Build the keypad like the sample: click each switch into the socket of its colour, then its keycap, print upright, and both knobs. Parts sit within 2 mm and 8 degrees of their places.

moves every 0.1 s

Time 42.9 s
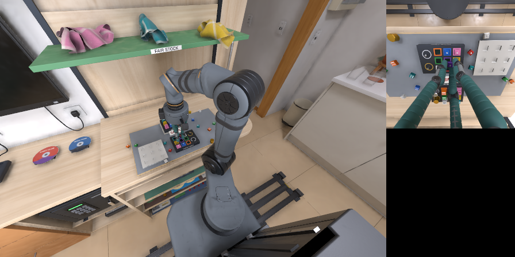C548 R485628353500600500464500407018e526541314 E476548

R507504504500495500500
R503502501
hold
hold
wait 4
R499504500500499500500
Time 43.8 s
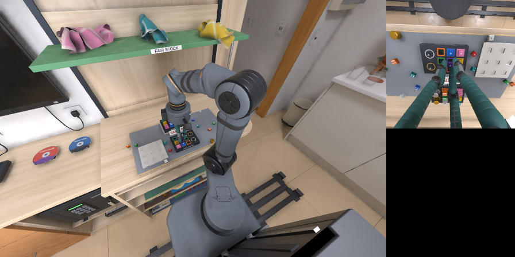C548 R487629353500600500467500406018e527541314 E476548

R499507500500498500500
R499507500
R500506500500499500500
R500505500
R500505500
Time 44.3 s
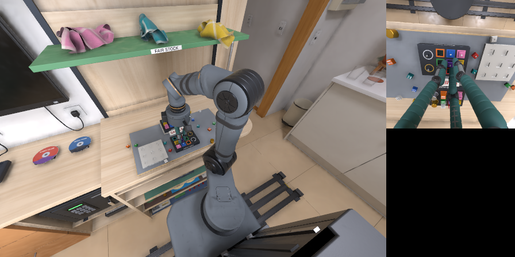C548 R486633353500600500469500405018e526541315 E476548

R500505500
R500504500
R500503500
hold
hold
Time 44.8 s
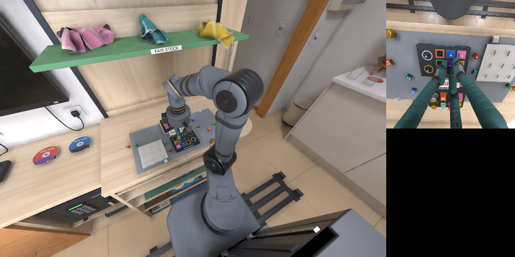C548 R486634353500600500469500405018e526541315 E476548

R500505500
R500509500
hold
hold
R500503500
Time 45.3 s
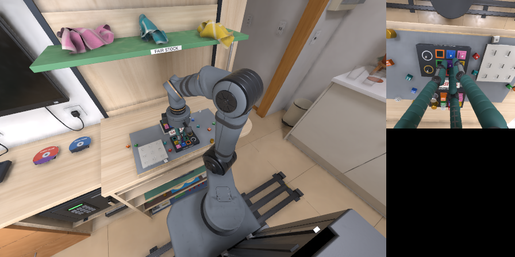C547 R486634354500600500469500405018e526541315 E476548

R500499500
hold
R500498500
hold
hold
R500498500500500500510
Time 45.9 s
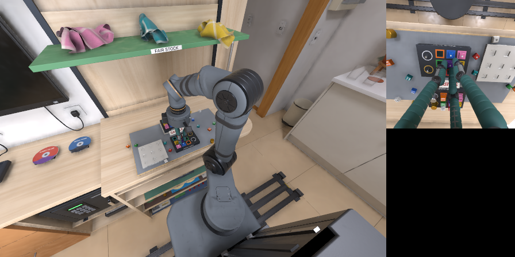C548 R487634353500600500469500405018e526541315 E476548

R500498500500500500503
R500496500
R500492499
R490489499500501500500
R472490499500502500500
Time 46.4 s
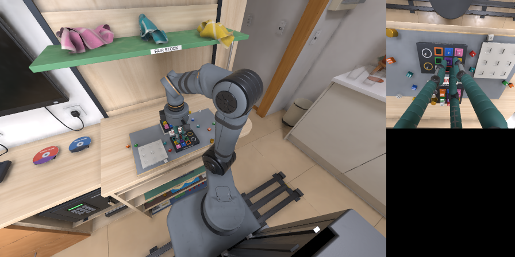C548 R483630353499600500468500405021e525541315 E476548

R453495498500505499500
R440498498500508499500
R434500498500510500500
R432502498500512501500
R434503497501512501500
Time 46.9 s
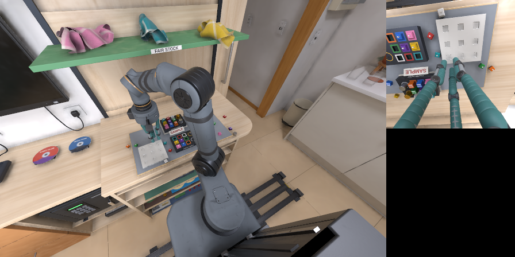C548 R450629352501600499452500412021e501543322 E476548

R438504498501510501500
R448504498501509501500
R458505499501507501500
R470504499500505502500
R482504500500504502500
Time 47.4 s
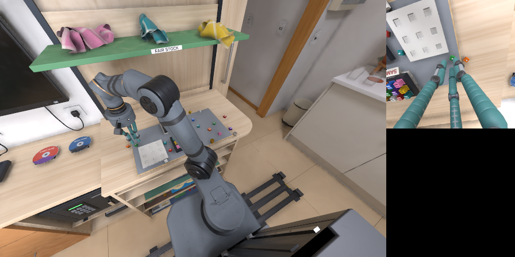C548 R427632351501600499440500420021e478550325 E476548

R491503501
hold
hold
hold
R500500500
hold
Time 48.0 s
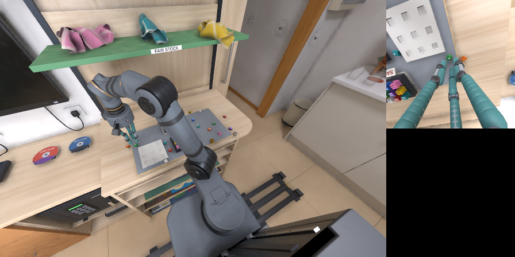C548 R425632351500600500440500420021e477550325 E476548

hold
hold
R502504496500501500508
R503508493
R503510494
R501510497
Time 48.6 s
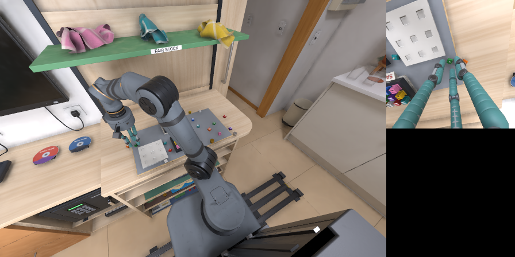C548 R426634350500600500439500421029e477550324 E476548

R500509499e501503503
R500507500
hold
R500501500
hold
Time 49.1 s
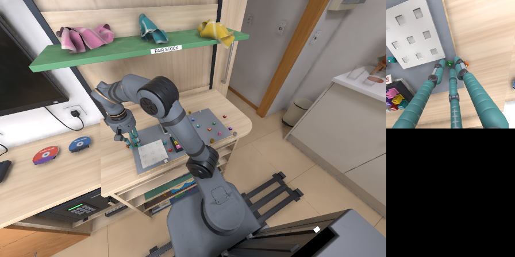C548 R426638349500600500439500421029e477551325 E476548

hold
hold
R500500500500500500482
hold
hold
hold
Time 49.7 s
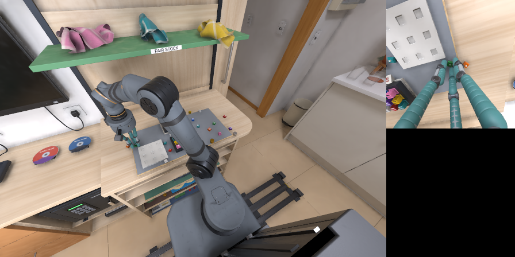C548 R426638349500600500439500421019e477551325 E476548

hold
hold
hold
hold
R500497500
